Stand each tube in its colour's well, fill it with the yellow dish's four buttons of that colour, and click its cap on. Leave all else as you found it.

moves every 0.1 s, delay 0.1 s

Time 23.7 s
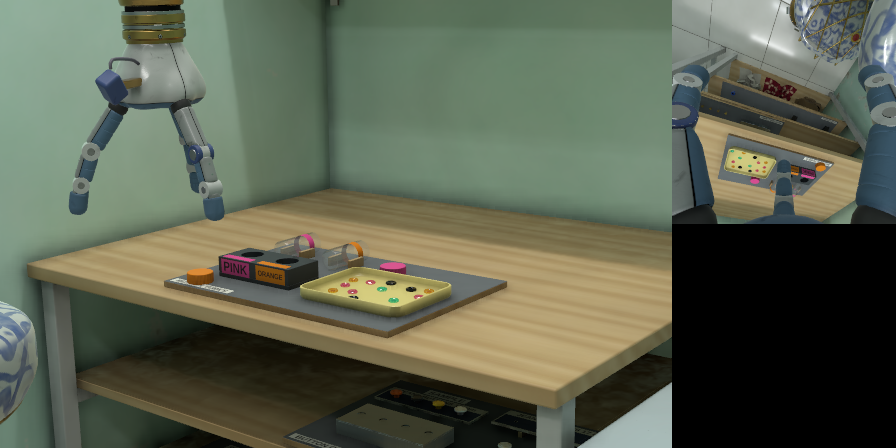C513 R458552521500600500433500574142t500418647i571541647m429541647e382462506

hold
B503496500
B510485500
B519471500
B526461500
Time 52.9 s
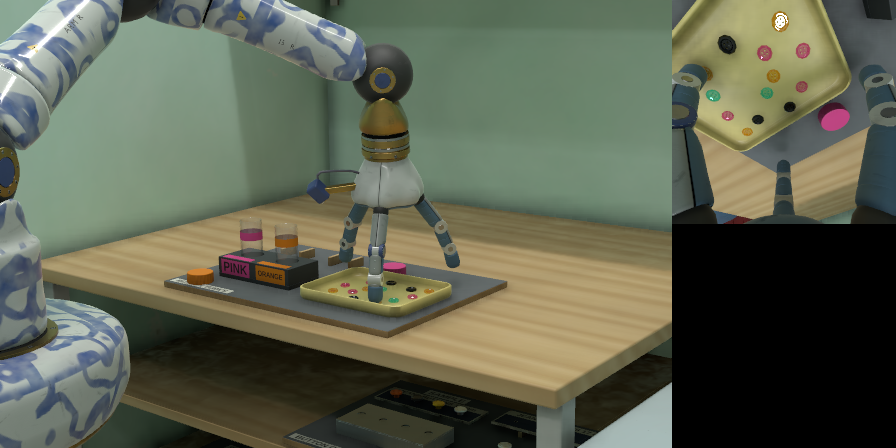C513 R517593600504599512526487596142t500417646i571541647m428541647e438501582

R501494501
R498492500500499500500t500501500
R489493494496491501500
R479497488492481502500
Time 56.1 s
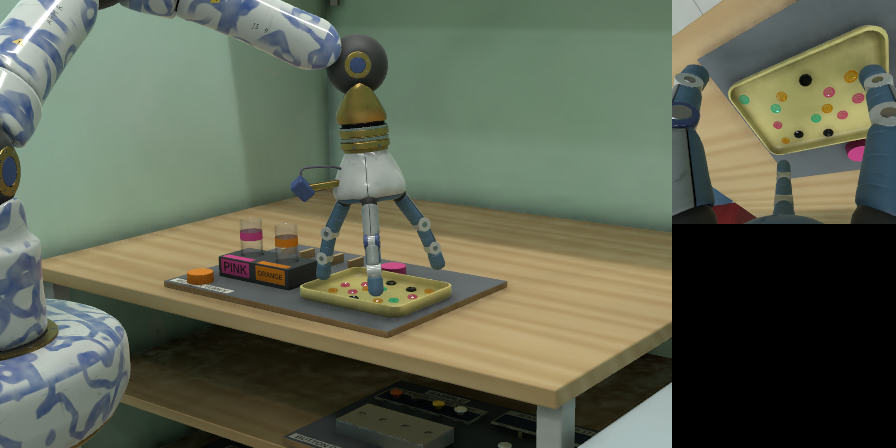C513 R513589584510599493508507599142t500418647i571541647m428541647e430497582

hold
R500500500500500500500
hold
R500501500
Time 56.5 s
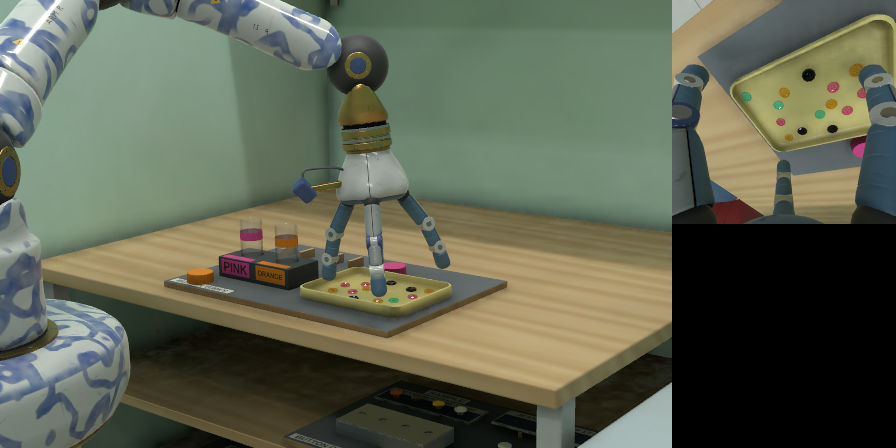C513 R513589584511599493509506599142t500418647i571541647m428541647e430497583

R500505500
R500509500
R500508500
R500504499
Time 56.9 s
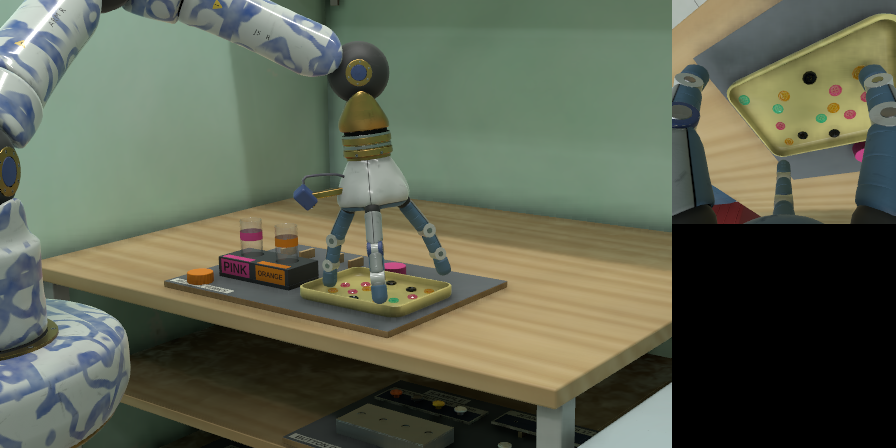C513 R513592584511599493509506599142t500418647i571541647m428541647e431498583

R501502495
R503501491
R505500489e504501499
R507500489i499499500
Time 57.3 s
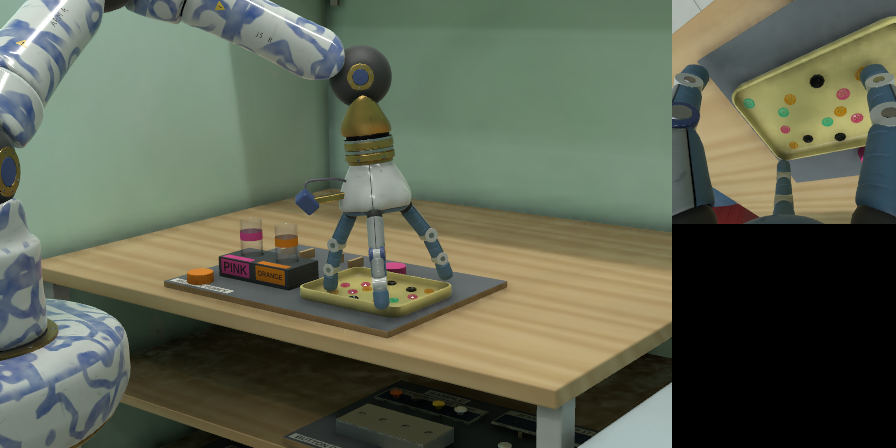C513 R515592581511599493509506599142t500418647i572542647m428541647e432498582

R508500491
R510500494
R512500497i499499500
R514500500
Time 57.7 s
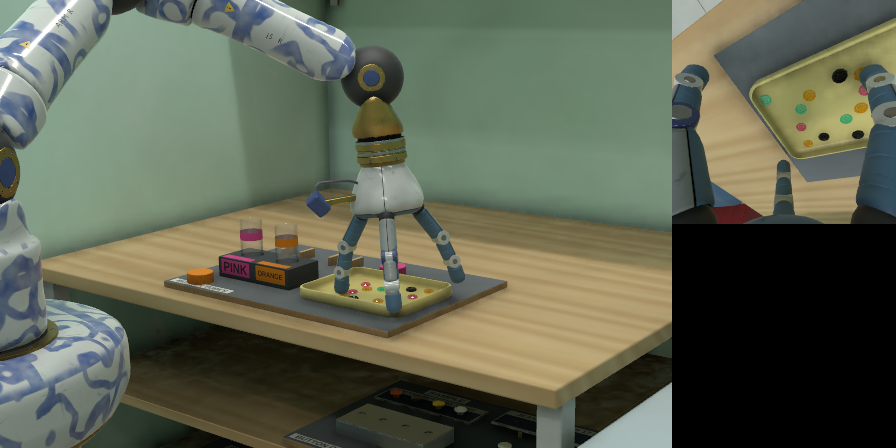C513 R519592578511599493509506599142t500418647i571541646m428541647e436499582

R513500499
R511500497
R509500495i499500501
R508500494
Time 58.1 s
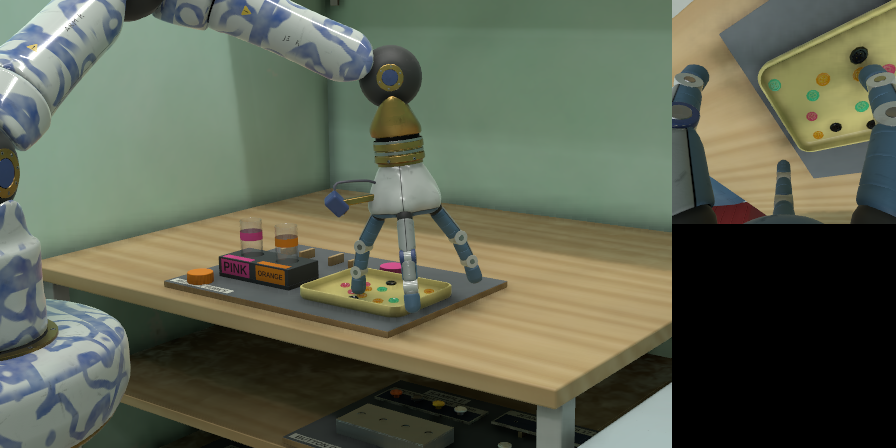C513 R523592577511599493509506599142t500418647i571541646m428541647e439501581

R505499496i499500501
R502497498
R500494500
R497492501500498501500
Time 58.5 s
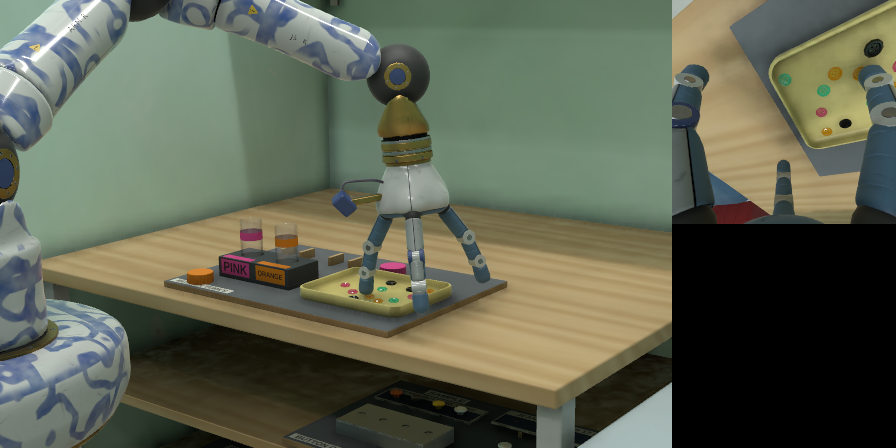C513 R525591576511599493509506599142t500418647i570541647m428541647e441500580

R488493503499492506500e499497499
R479496506499486512500i501500500e501498498
R476497507499484515500
R477498506500485514500
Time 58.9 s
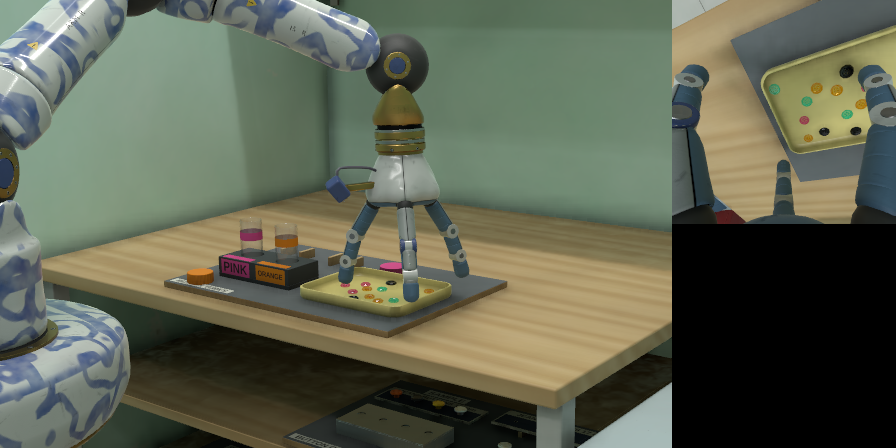C513 R518589577501600493494508600142t500418647i571541647m429541647e441499580

R486498504500490509500
hold
R500500500
R500500500
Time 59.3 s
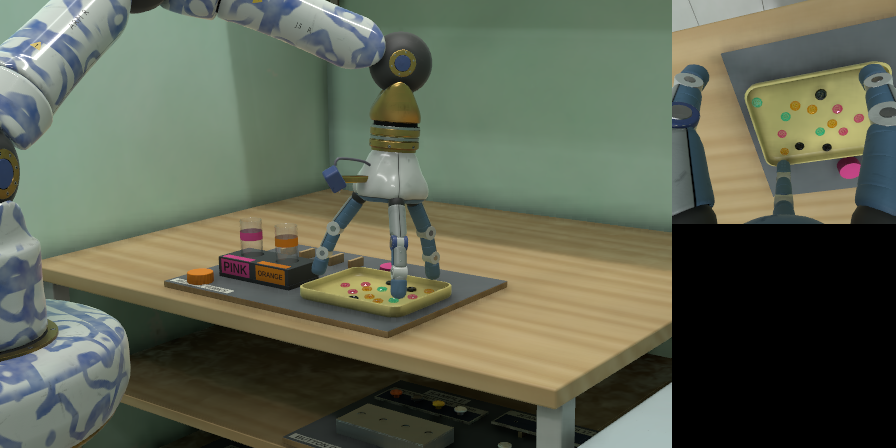C513 R513589579491599492482507598142t500418647i571541647m429541647e442498578

R500501500
R500506500
R499511499
R499509500
R499505500
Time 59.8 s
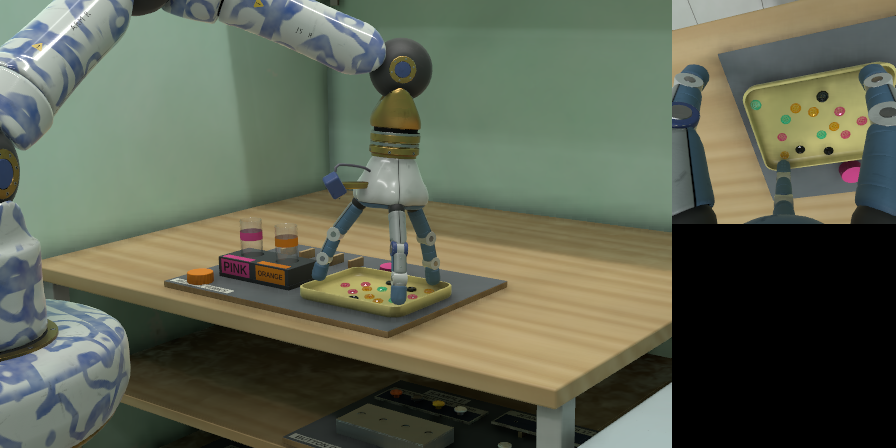C513 R513591579491599492482507598142t500418647i571541647m429541647e443499579

R496502498
R492501496m501500500
R490500496m502500500
R490500496
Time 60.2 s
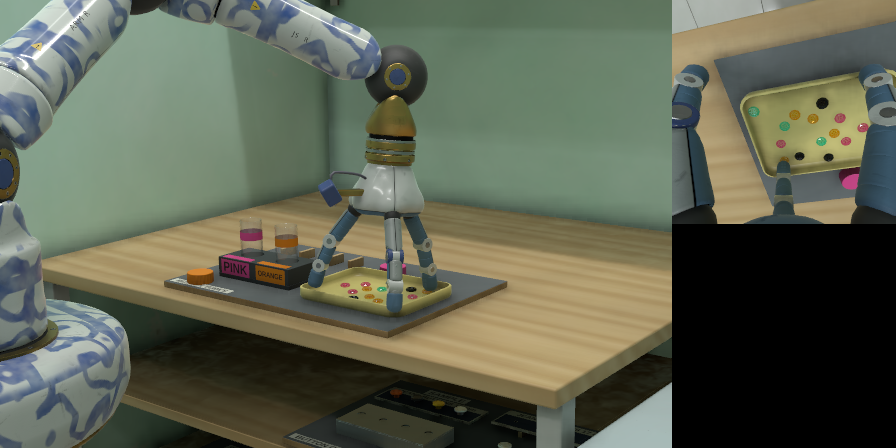C513 R512593578492599492482506598142t500418647i571541647m427541646e442498579

R489500498
R489500499
R489500500m502499501e492499503
R490500501
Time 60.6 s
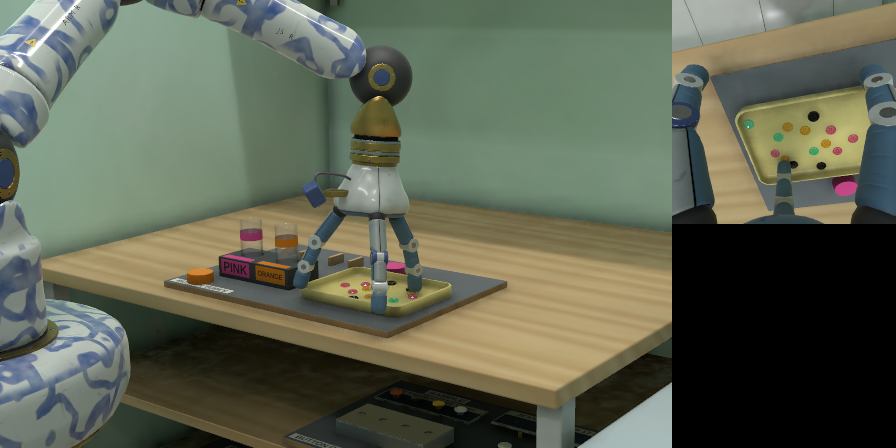C513 R507593577492599492482506598142t500418647i571541647m429541646e438496578

R494499501
R498497500
R500495500
R499492500500499501500m499500500
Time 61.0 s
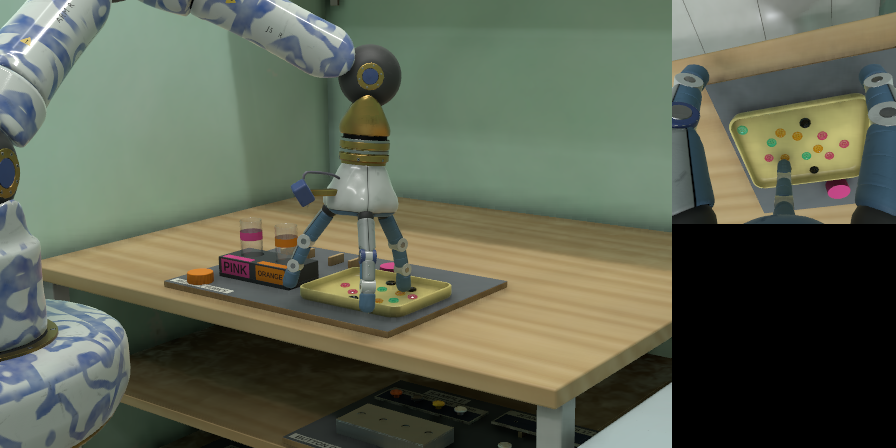C513 R504592577492599492482506598142t500418647i571541647m430541647e436495579

R495493503500492501500
R489496506500484500500
R482499510500477500500
R478499511500473500500e479489499
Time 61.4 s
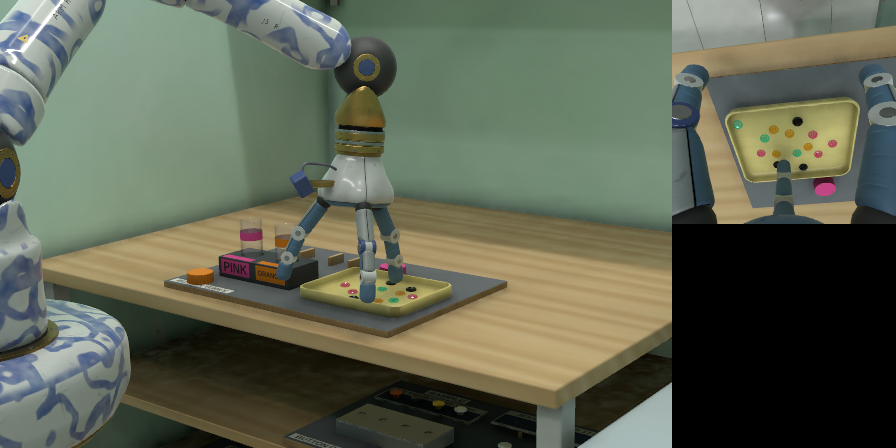C513 R502590579492599491471506596142t500418647i571541647m429541647e434493578

R480498510500476500500
R486498508500481500500
R493500503499489500500
R498500501
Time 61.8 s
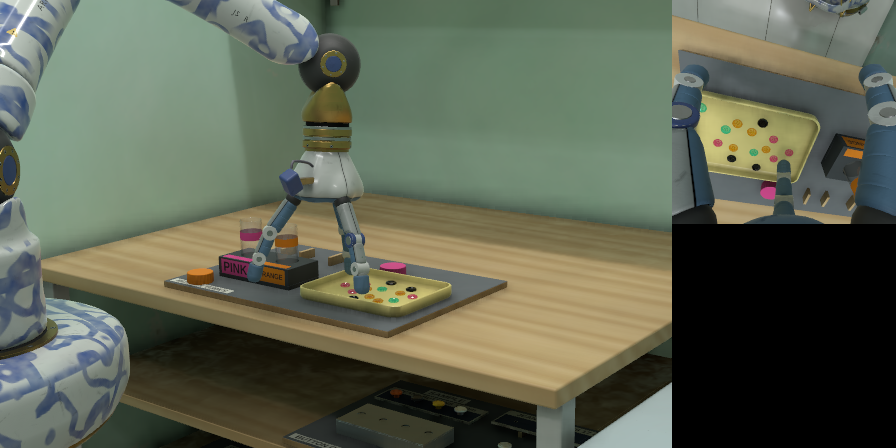C513 R494589583496599489439507579142t500418647i571541647m429541647e426488576

hold
hold
R501505500
R501509501
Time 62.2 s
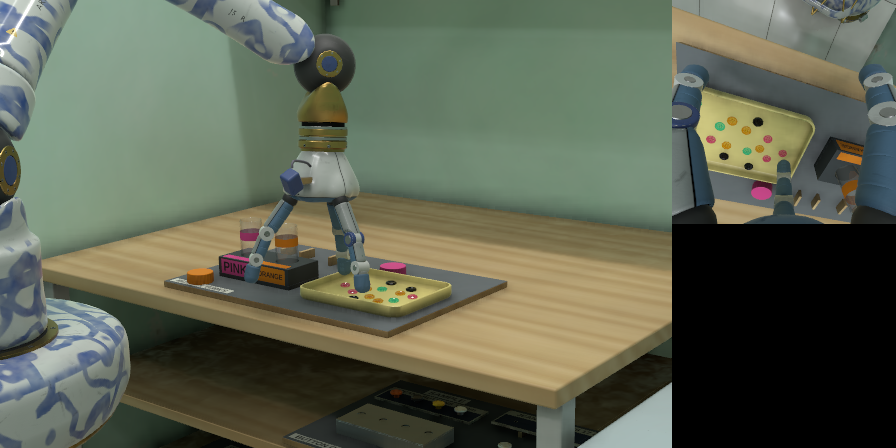C513 R494589583496599488438507578142t500418647i571541647m429541647e426488577

R501509501
R500505500
R499502496
R498501492
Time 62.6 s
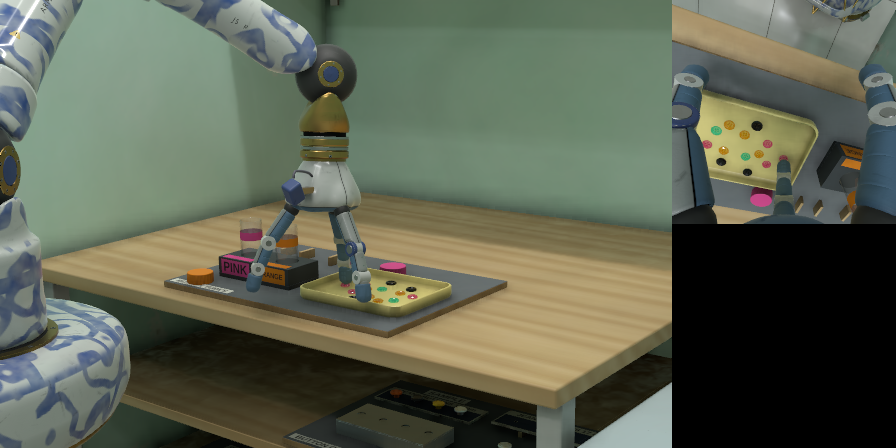C513 R494592583496599488438507578142t500418647i571541647m429541647e427489577

R497500489m501500500
R497500489500500501500
R498499493
R500498497
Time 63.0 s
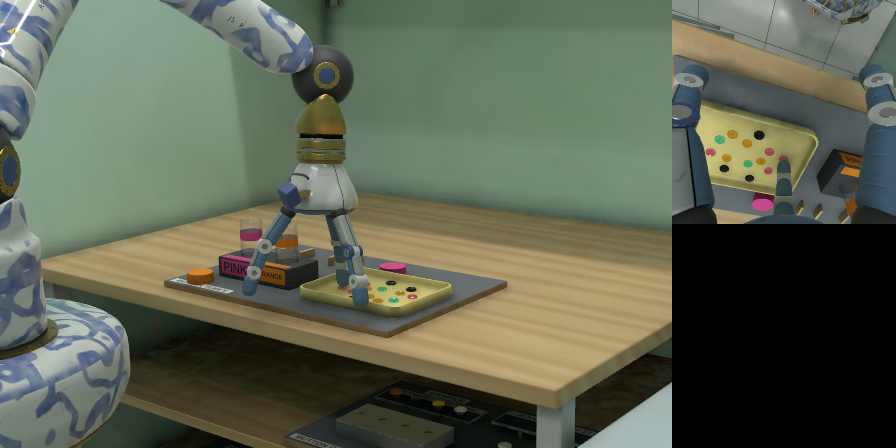C513 R493592579496599489438506578142t500418647i571541647m428541646e427488576

hold
R500499500
hold
hold
R500496500t500506500i495497500m505497501
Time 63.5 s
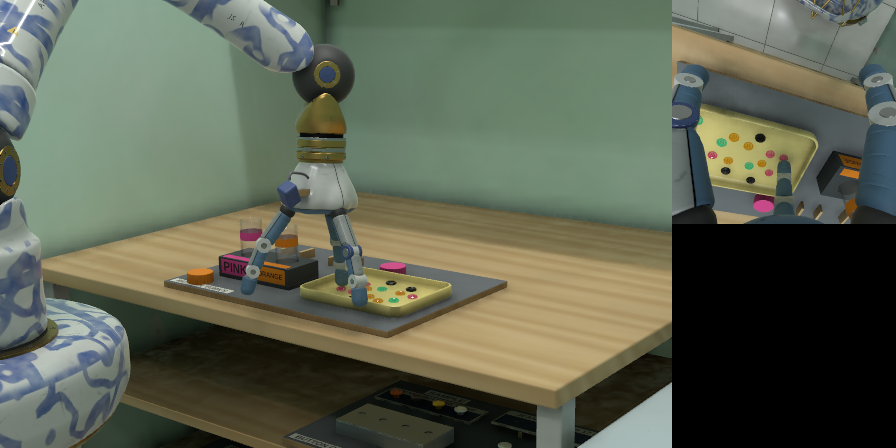C513 R493592579495599488438506578142t500418647i571541647m429541646e427487575

R500492500t500511500i490495500m510494501e496499499
R502494500501501499500t500511499i491495499m510494500
R505498501t500509499i492496499m509495499
R507500501501502499500t500506499i491495499m508495499
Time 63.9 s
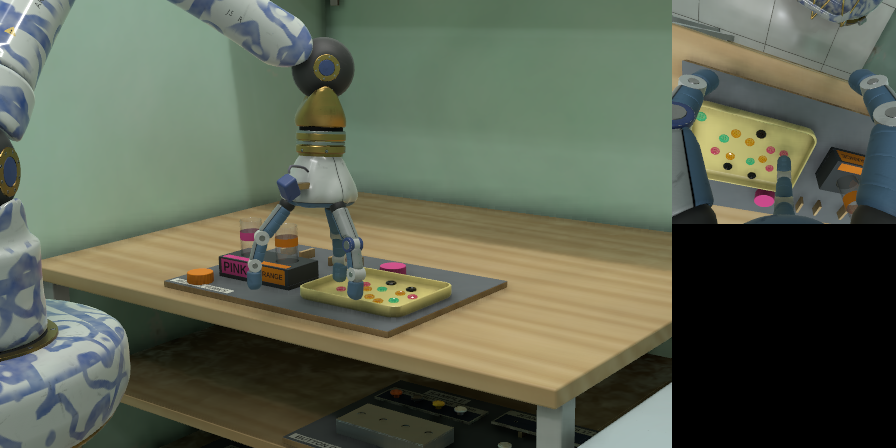C513 R493590579496599489438506579128t500428647i562536647m438536647e426487575

R507500501t500506500i490494500m509495500
R508500501502502499500t500505500i490494500m510494500
R509501502502502499500t500506500i489494500m510494500
R510501502502502499500t500508500i490494500m510494500
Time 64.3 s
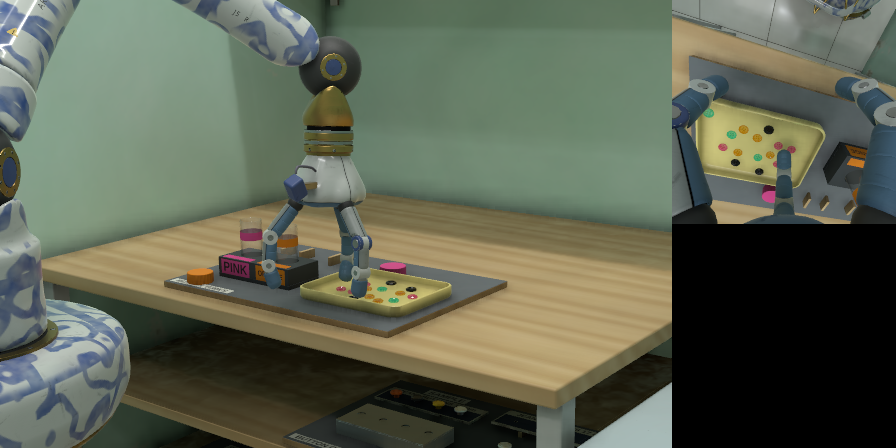C513 R497590579497600491441505580103t500437646i550529647m450529647e429488575

R511501502502502499500t500508500i490494500m510494500
R512501502502503499500t500509500i489494495m510494496
R512502502502503499500t500508500i490494492m510494492
R512502502503503499500t500509500i489494488m510494488
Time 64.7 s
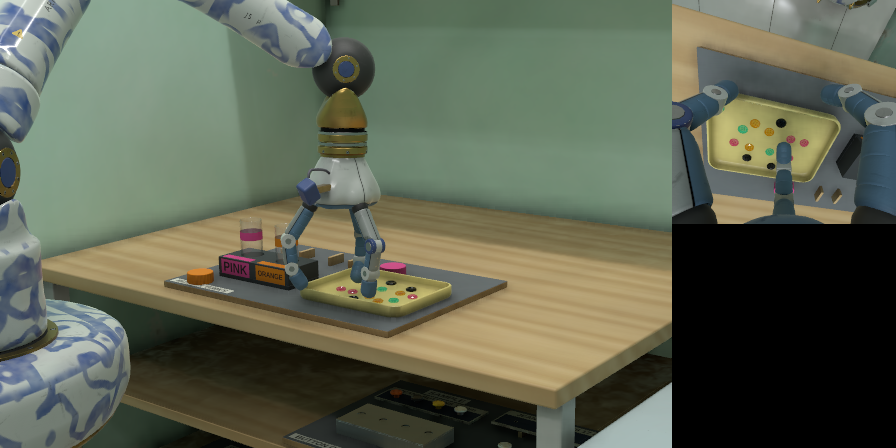C513 R501590580498600493443504582081t500445646i539522646m461523646e431489575

R512501502503503499500t500510498i490494490m510494489
R512501502502502499500t500512493i490494494m510494494
R510501502502502499500t500512489i491495497m510495497
R509501502502502499500t500512489i491495499m509495499
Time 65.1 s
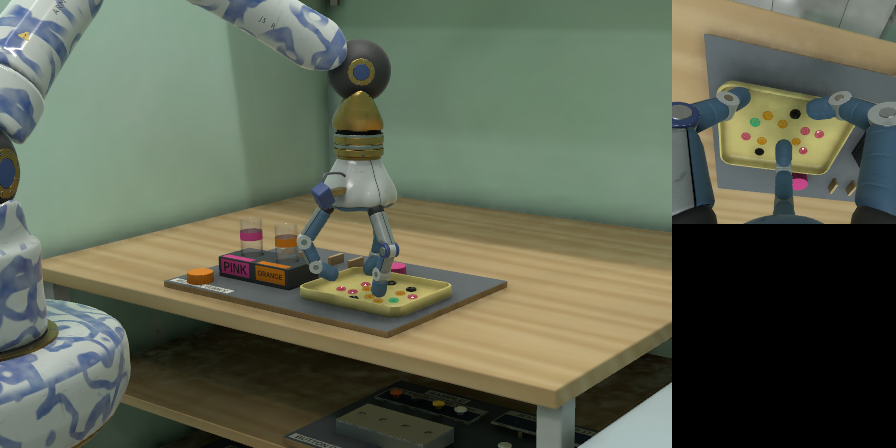C513 R506591581499600496446502584052t500458644i526515633m474515633e435490575

R508500501502502499500t500510493i495497500m505497500e504504502
R507500501502502499500t500508497i496498500m504497500
R507500502t500506499i496498500m504498500
R506500501501501499500t500505500
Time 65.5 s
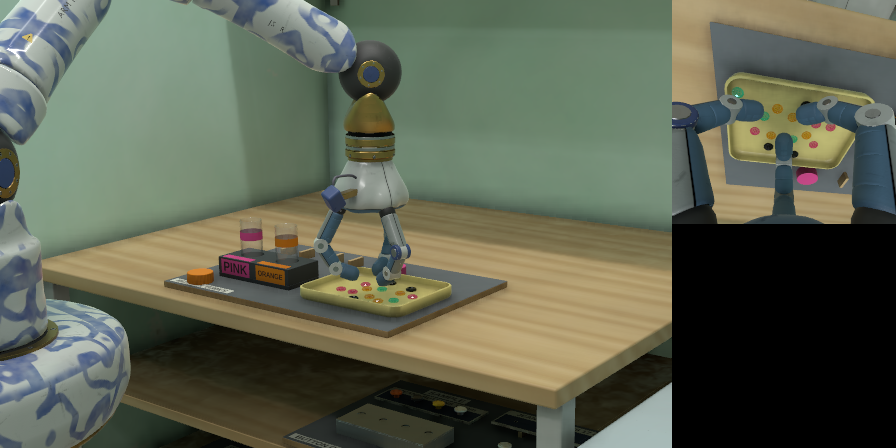C513 R510592582500600499449500586030t500472633i518510633m482510633e437492575

R505500501t500504500
R502500500t500507500m501499500
hold
Rt500501499i499499499m501499499
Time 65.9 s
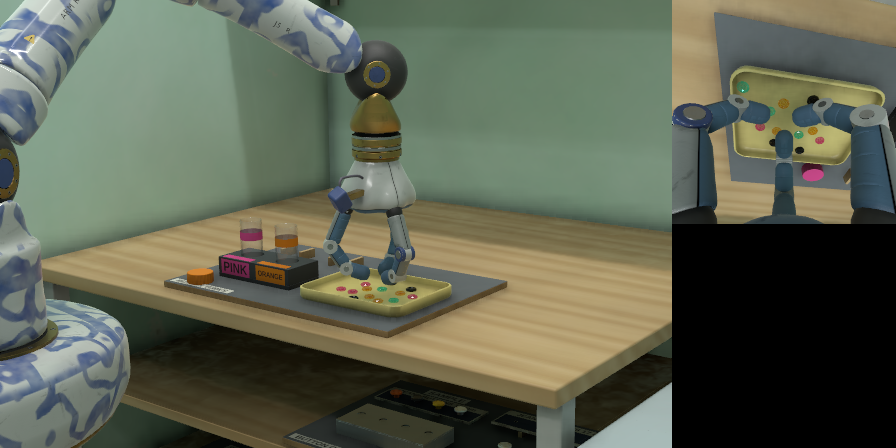C513 R512592582500600500450500586022t500478633i515509633m485509633e439492575

Rt500501498i496498498m504498498
R500501500t500502500i500500501m501500500
R500506500500501500500t500503499i498499499m502499499
R500511499t500501501i502501501m498501501
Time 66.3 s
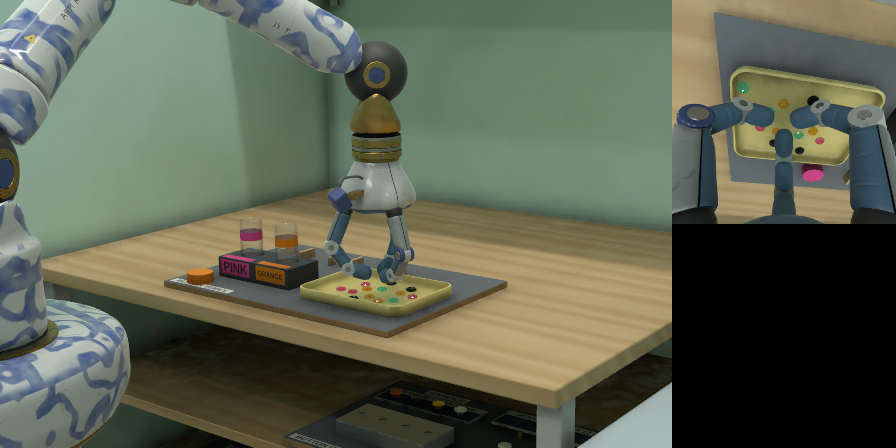C513 R512592582501600500450500587016t500482632i513508632m487508632e439493575

R500514499
R500514500
R500511500
R500507500
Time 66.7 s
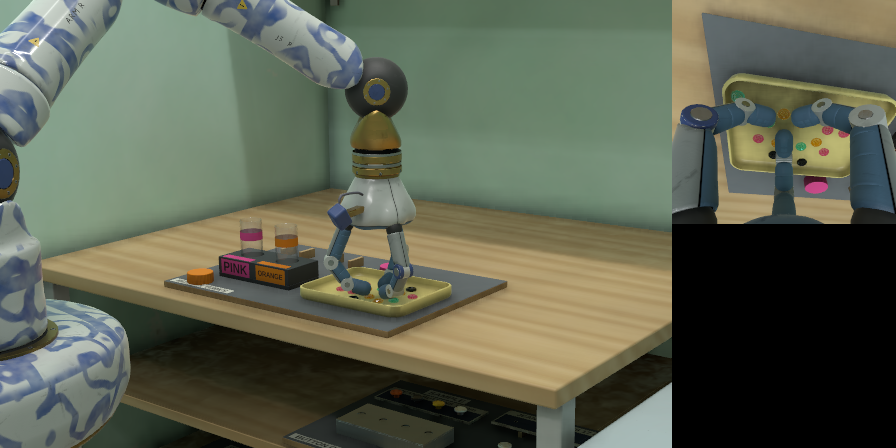C513 R512598582500600500451500587018t500483633i514508632m486508632e441495576

hold
hold
hold
R500500500t500505500i496498500m504498500
R500501500
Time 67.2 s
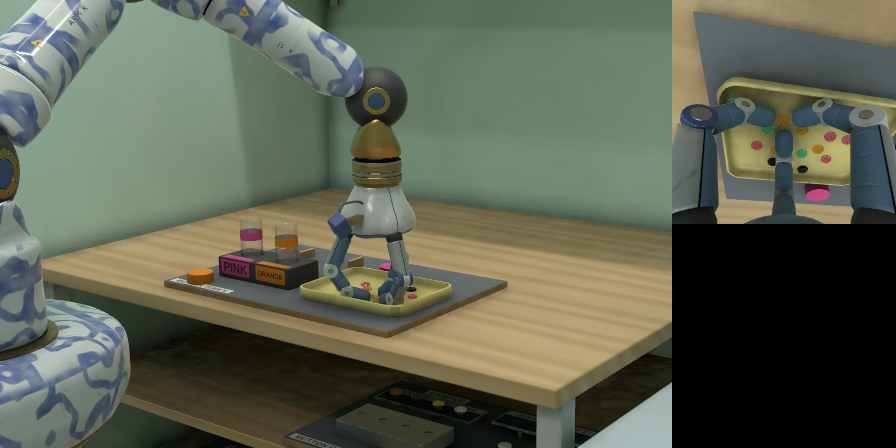C513 R512599582501600500451500587018t500483633i515508633m485508632e441495577

Rt500505500i496497500m504498500
Rt500504500i496497500m504497500
Rt500504500i496497500m504498500
Rt500499500i501500500m504497500
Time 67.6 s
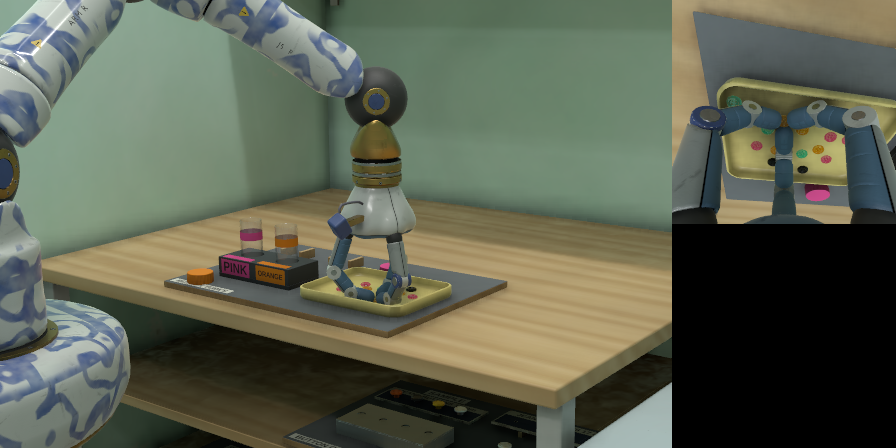C513 R512599582501600500451500587007t500489633i510506633m490506633e441495577

Rt500501499i498498498m502499498
R500499500t500503497i495497496m504498496
R498495501
R491488508500502500500
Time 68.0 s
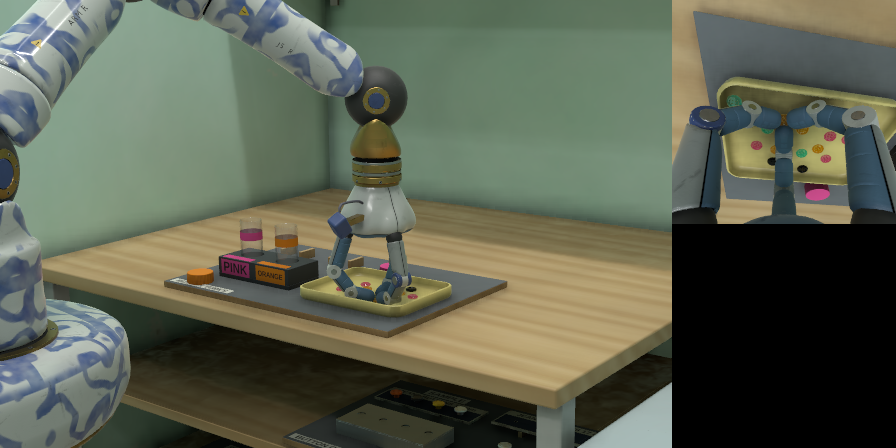C513 R512599582501600500451500587007t500488632i510506633m491505632e441495576

R483482517500504500500e479492504
R475476526500505500500t500504498e470490505
R470473531500505500500e466489503
R467472533499505500500i494496496m504497497
